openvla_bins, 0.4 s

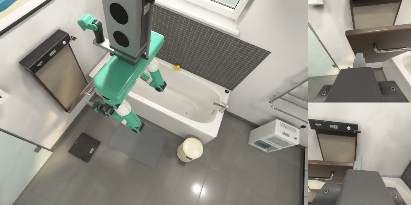R -365 -367 1412, -89 -41 20, 46 -77 44, 0. L -540 0 1334, -86 -28 43, 47 -77 44, 0. Base. Camera 2285, 10 -45 -89

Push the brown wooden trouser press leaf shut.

93 104 119 128 128 128 0 92 103 131 128 128 132 0 128 128 128
